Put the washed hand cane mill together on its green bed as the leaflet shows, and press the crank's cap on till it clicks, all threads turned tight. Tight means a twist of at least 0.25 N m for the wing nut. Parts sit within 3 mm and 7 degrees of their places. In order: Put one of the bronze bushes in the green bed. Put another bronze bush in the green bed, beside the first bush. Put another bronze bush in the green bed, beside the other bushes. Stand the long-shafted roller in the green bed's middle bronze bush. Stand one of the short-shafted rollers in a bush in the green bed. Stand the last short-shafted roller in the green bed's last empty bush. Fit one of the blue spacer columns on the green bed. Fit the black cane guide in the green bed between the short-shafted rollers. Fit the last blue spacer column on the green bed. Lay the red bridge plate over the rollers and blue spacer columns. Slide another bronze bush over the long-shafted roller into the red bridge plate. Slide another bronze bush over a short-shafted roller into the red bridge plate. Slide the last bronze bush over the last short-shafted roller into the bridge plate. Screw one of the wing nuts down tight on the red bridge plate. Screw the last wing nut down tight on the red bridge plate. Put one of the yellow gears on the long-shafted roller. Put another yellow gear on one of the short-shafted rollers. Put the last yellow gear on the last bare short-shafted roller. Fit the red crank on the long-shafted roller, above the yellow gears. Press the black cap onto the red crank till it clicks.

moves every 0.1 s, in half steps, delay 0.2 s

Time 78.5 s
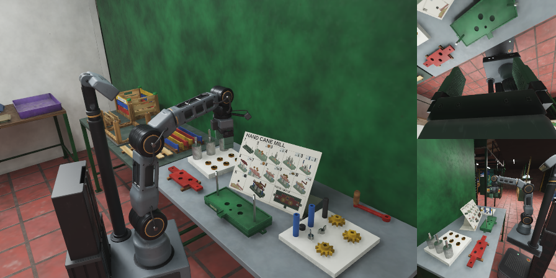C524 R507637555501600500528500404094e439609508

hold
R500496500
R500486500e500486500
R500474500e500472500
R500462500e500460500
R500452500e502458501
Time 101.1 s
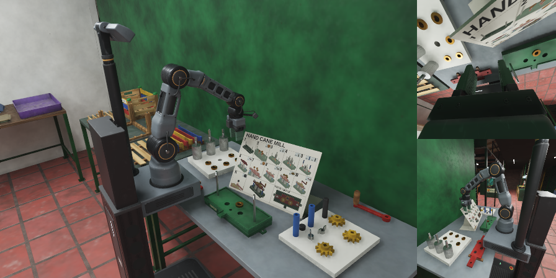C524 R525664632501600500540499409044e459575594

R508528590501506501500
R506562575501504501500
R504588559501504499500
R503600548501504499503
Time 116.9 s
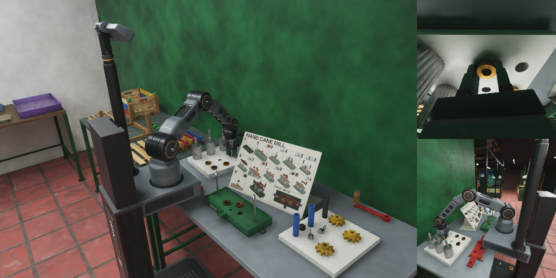C524 R519720692500600500564500423035e479616639

R499428467
R501422445500498500500
R500424428500496500500
R501426418499496501500
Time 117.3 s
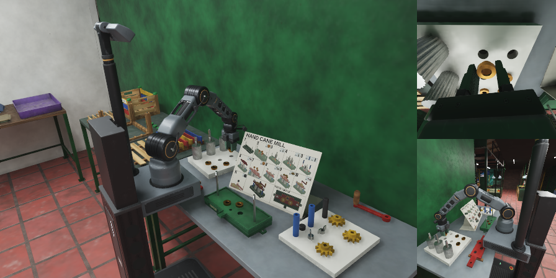C524 R519708689500600500564500423035e477607634

R499428416499496501500
R501428418
R501426418500498500500
R501426418499496501500
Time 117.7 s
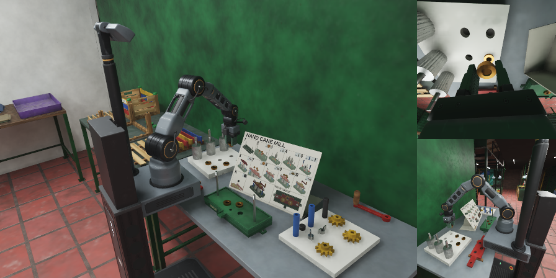C524 R519692673500600500567500425035e473592621

R499428416
R500434412497496500500
R502444408
R501464399500496500500
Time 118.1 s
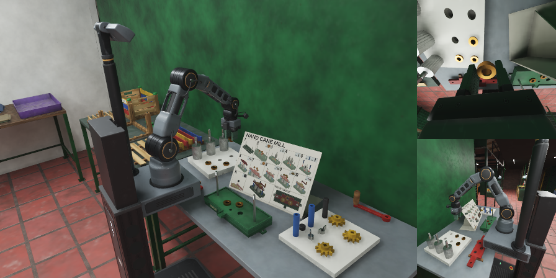C524 R519676656500600500568500427035e466581607

R501486394500496500500
R501508394499496501500
R501524397499496501500
R501534397499496501500
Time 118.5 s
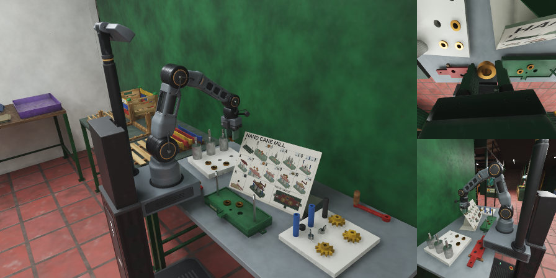C524 R519668635500600501570500429035e458574594

R501536394499496499500
R499536395499494499500
R501536397
R502536398500496500500
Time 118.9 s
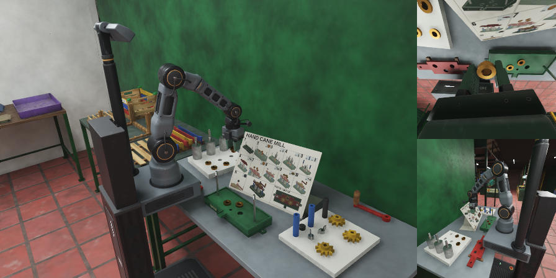C524 R520674613500600500572500431035e456573588

R501536397500496500500
R501536397499496499500
R501536397497496500500
R502536395499496501500
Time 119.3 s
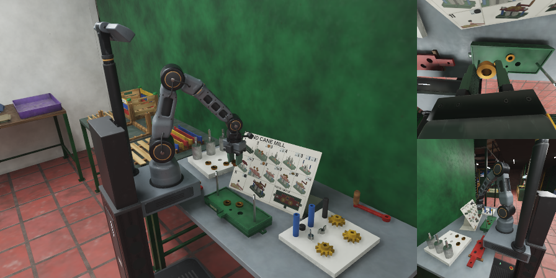C524 R520682591500600501574501433035e458573583

R502536395500496500500
R502536395499494499500
R501538399
R502550413497496500500
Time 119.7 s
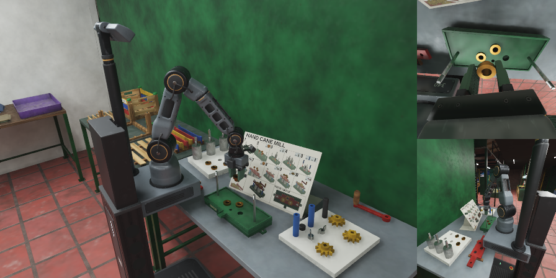C524 R520689569500600501576501435035e464575577

R503562433
R502574462500498500500
R502578486
R500568497
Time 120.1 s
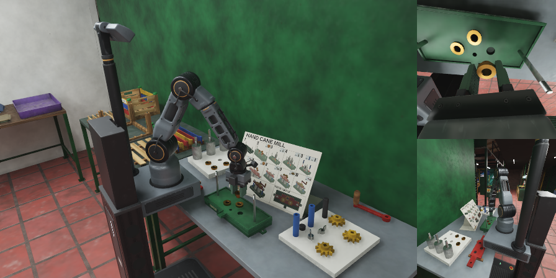C524 R520700551500600500578500437035e473580568

R500548500
R500524500
R500508500
hold
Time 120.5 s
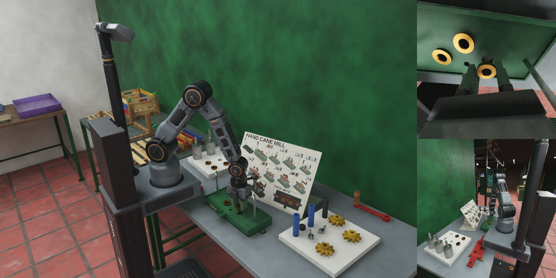C524 R520714549500600500578500438035e483588563

hold
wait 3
R503508500499500499500
R504516498
R503520500
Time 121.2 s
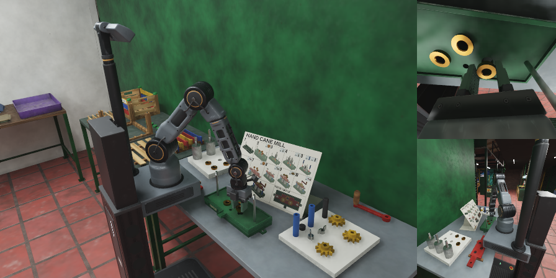C524 R520715549500600500578500438035e484588563

R501518499
R500518500
R500516500
R500510500
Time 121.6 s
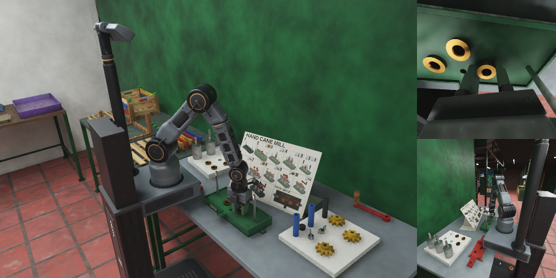C524 R520719549501600499578499438034e487591562

hold
hold
R500504500500500497510
hold
R500504500500500500500
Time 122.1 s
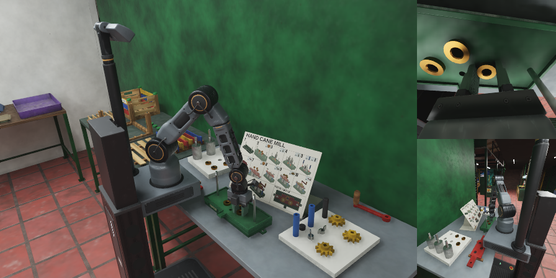C524 R520720549501600499578499438034e488592561

hold
hold
hold
R500492500
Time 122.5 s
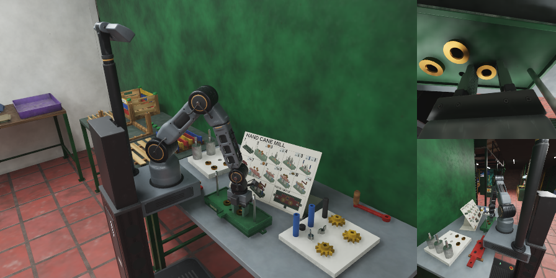C524 R520721549501600500578499438044e488593561

R500476500
R500460500
R500448500
R500444500
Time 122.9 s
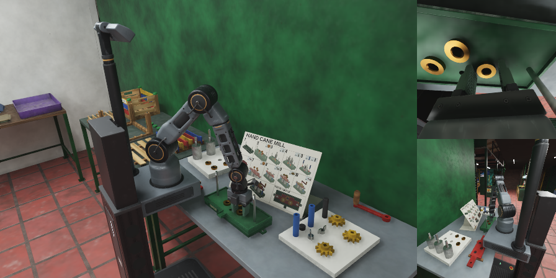C524 R520719549501600499578499438044e487591562

R500442500
R497442513500502500500
R494442537
R490452566500504500500
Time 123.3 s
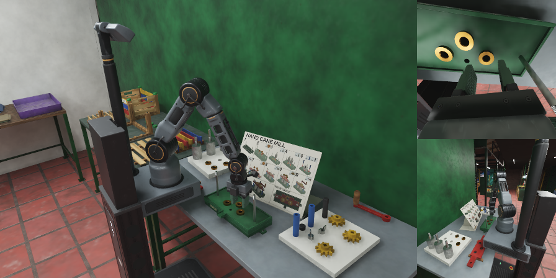C524 R520707549501600499578498438044e479584565

R487470590
R485482601501506501500
R485486607501506501500
R484484609500506500500
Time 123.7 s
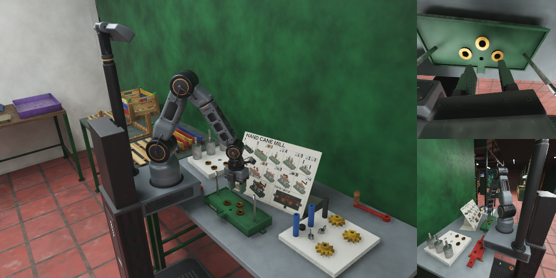C524 R519697561502600499577498436044e470578573

R482484610500506500500
R482484610501506501500
R481486609501506501500
R482486607501506501500
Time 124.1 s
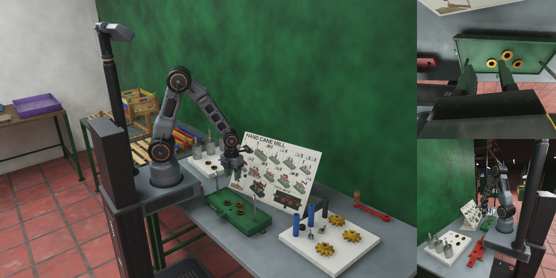C524 R515694584502600499574498433044e464575582

R479484607501506501500
R477484608501506501500
R477484608503506500500
R478486609503506500500
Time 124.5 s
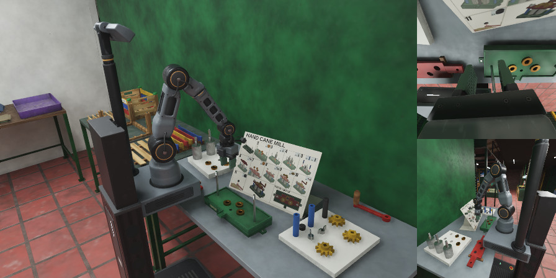C524 R512691604501600499571498430044e460574589

R478484609501506501500
R477484610501506501500
R477484610501506501500
R477486610501506501500
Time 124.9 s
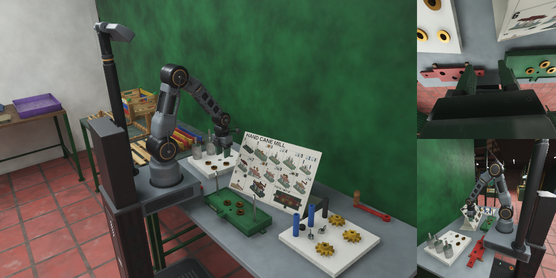C524 R506687630501600499568499426044e458575596

R478486609500506500500
R478484609501506499500
R477484610503506500500
R477484610501506501500
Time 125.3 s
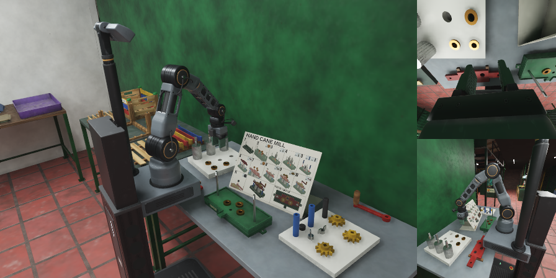C524 R501683653500600499564499423044e458577605

R477486610501506501500
R477486610501506501500
R477484610501506501500
R477488608500506500490
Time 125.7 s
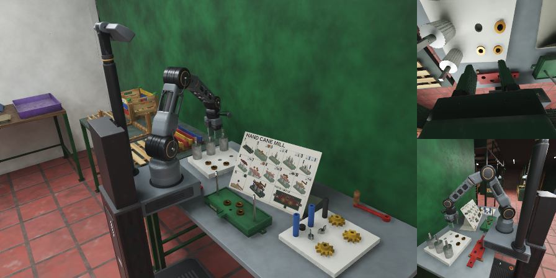C524 R496680676500600499561499421044e459582616

R479494602
R482502583503504500484
R489508554
R495510527
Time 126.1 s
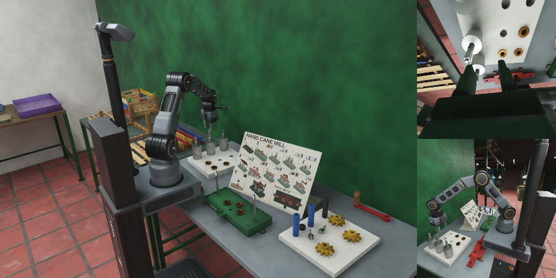C524 R491677698500600499558499418044e459590629

R499506510500500500500
hold
hold
hold
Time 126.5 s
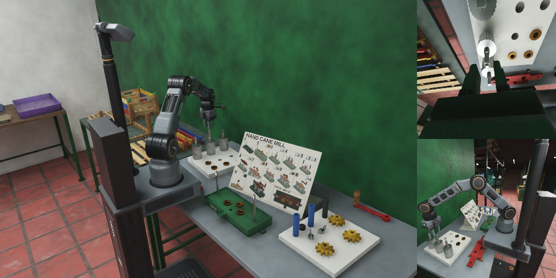C524 R489679706500600500557500418028e459595634

hold
R500514500500506500500
R500528497500512500500
R500540497500514500500
R500544497500512500500
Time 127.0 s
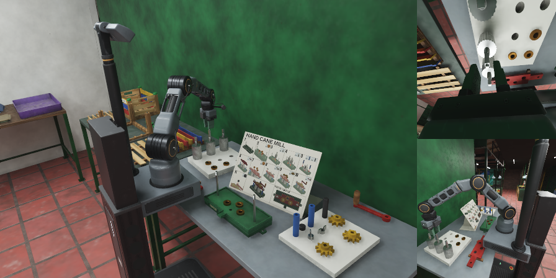C524 R489679706500600500555500417028e459595634

R499538499
R500528500500502500500
R500514500
hold
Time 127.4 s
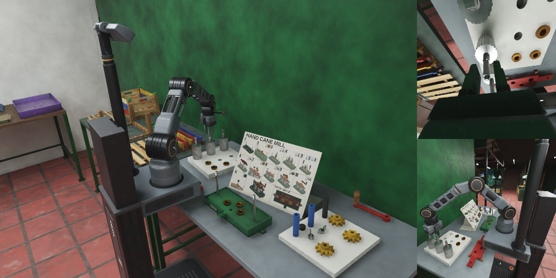C524 R489688706500600499549499413028e460598636

hold
R500498500500500500472
hold
R500500500
hold
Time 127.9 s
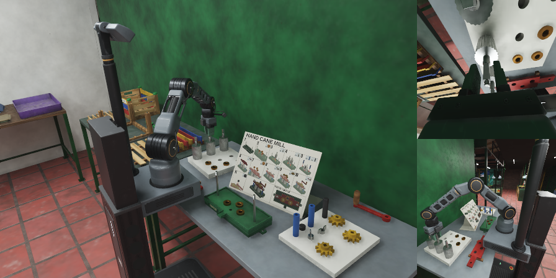C524 R489690706500600499548500412028e460599637

hold
hold
hold
hold
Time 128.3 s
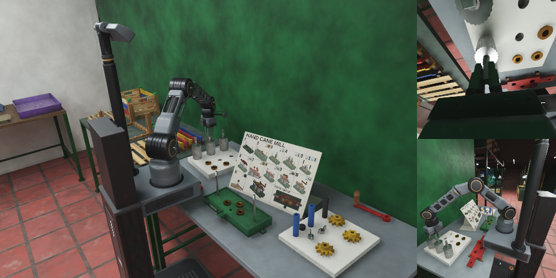C524 R489690706500600500548500413011e460599637

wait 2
R500488500
R500476500
R500458500
R501440496
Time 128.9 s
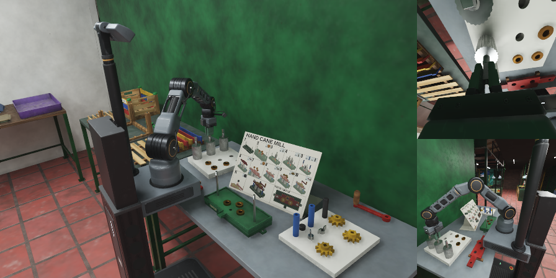C524 R489690706500600500548500413011e460598636

R506424476
R513430450
R518448420501498499500
R520472400
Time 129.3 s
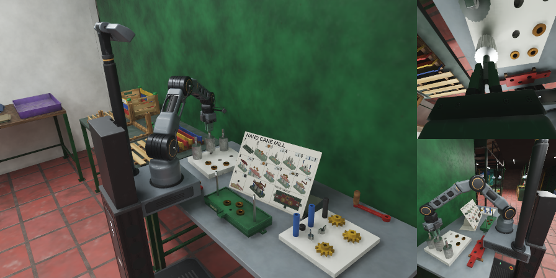C524 R489681704500600499548500413011e459594633

R522482391500498500500
R523482392499498501500
R523480392499498501500
R522480394500498500500
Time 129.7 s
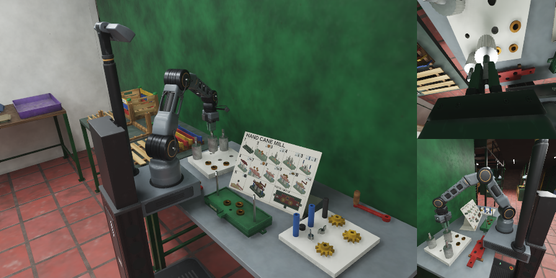C524 R493675685500600500549500413011e458583619

R521482393500498500500
R521482393
R523482392499498501500
R525482394500498500500
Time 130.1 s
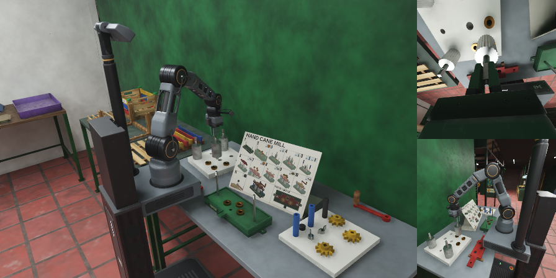C524 R498674662500600500551500414011e455576605

R522482394500498500500
R522482394500498500500
R522484394500498500500
R524486395500498500500
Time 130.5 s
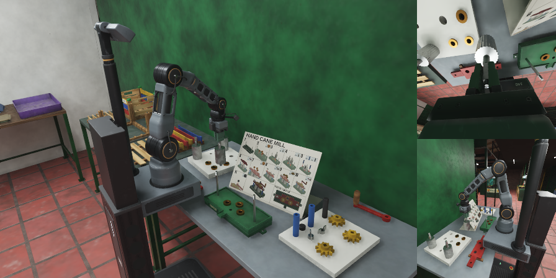C524 R503672640500600500552500415011e451573593

R524490395500498500500
R524494395500498500500
R524498395500498500500
R525500394500496500500
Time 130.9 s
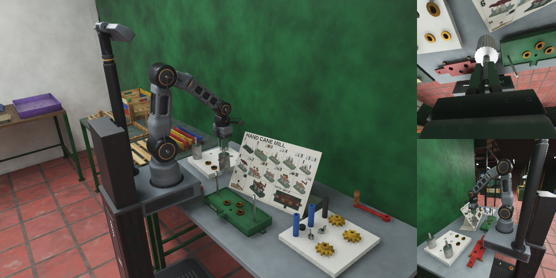C524 R508671617500600500553500415011e447571585

R525502394
R524502395
R525502397500498500500
R525502397
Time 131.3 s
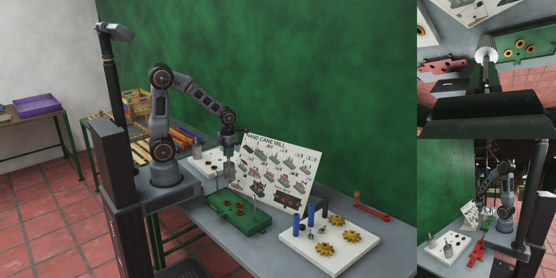C524 R513673594500600500555500417011e446571582

R524500401500498500500
R522500412
R518504438500498500500
R511508464
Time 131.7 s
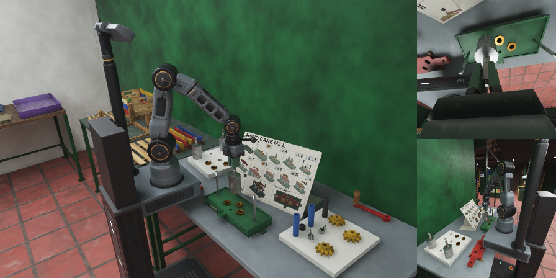C524 R518676573500600500556500417011e452572579

R505502486
hold
hold
hold
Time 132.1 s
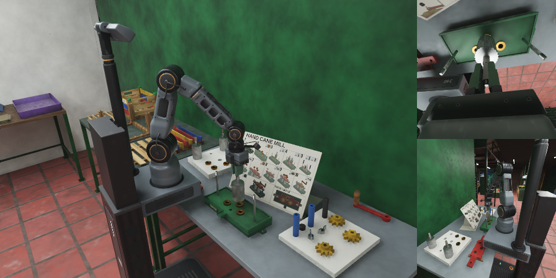C524 R520679563500600500557500418011e457573577

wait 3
R501498501
R503504500
R501508501
R500504500
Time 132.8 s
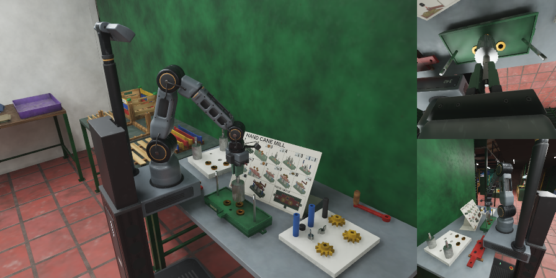C524 R520679563500600500557500418011e457573577

R499498501
hold
hold
hold
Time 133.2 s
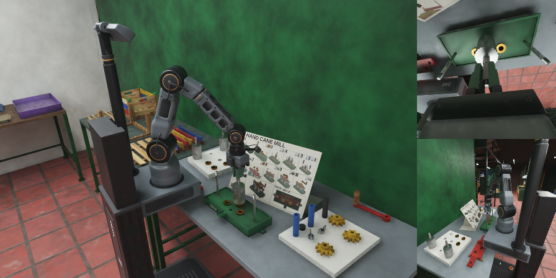C524 R521683563500600500557500418011e460574576

R499498499
R499506499
R497510500
R499508501
hold
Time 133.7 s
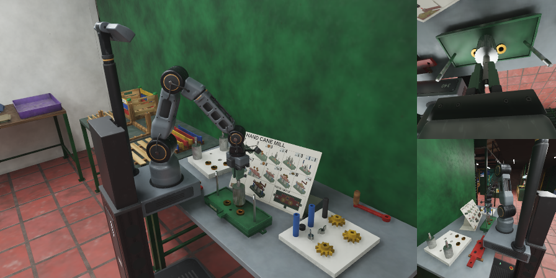C524 R521684563500600500557500418011e461574576

R500494500
hold
hold
R499504499500500500510
R500504500500500500508
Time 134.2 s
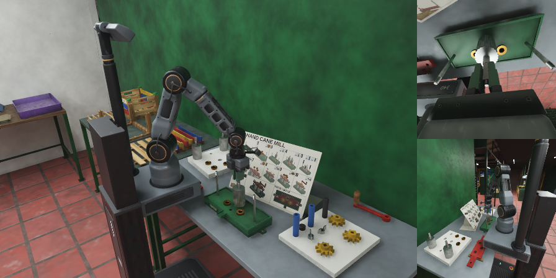C524 R521686563500600500557500418011e463575576

hold
hold
hold
R497502500
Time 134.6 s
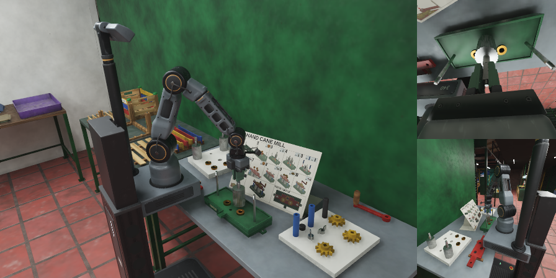C524 R521686563500600500557500418013e463575576

R497492500
R500476500
R500460500
R500448500
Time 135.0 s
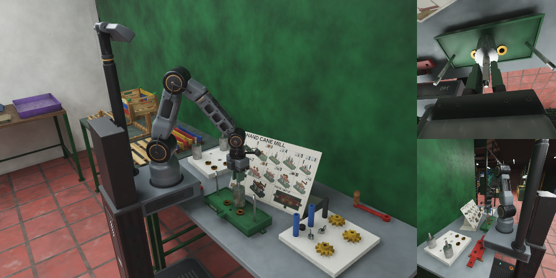C524 R521687563500600500557500418019e463575576

R498446514
R491450540
R486466570
R481488593
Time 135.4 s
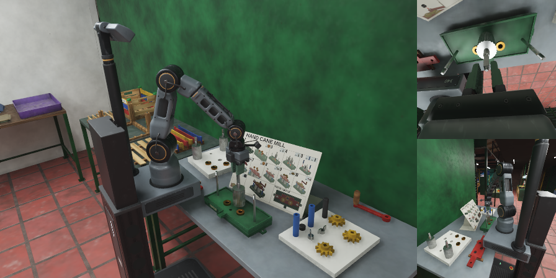C524 R520676564500600500557500418019e455573577

R478504606500500500500
R477508610
R474508611
R474510611
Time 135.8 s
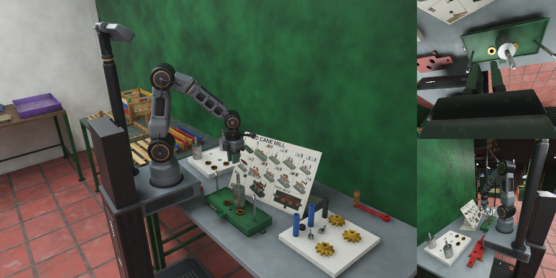C524 R517672583500600499557499418019e448571581

R470510609
R465508608
R458508604
R454508603
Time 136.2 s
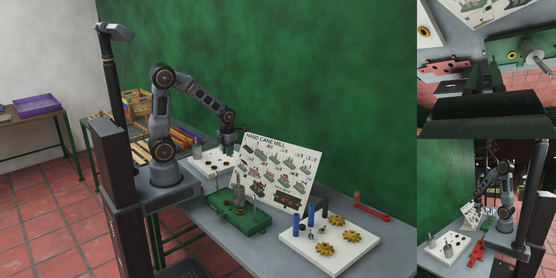C524 R511674606500600499557499418019e448571584

R451508603500500500503
R449510602
R449510602501500501504
R449508602
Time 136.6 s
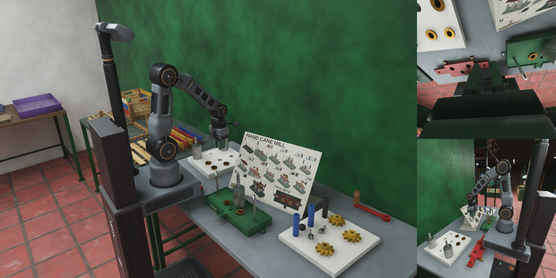C524 R502675628501600499557499418019e448572589

R449508602
R449508602
R449508602
R448508604
